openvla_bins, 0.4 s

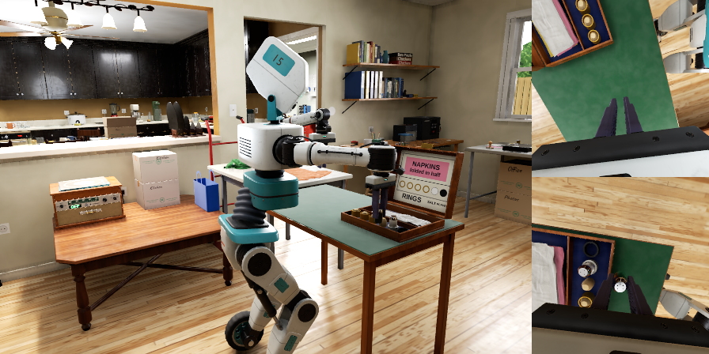R 467 155 1474, 2 98 21, -85 13 -51, 31. L 289 -60 1840, 2 98 22, -94 10 -33, 16. Base. Camera 578, -2 -98 -21

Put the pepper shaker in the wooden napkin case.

177 129 117 128 128 128 57 128 128 128 128 128 128 31 128 128 128
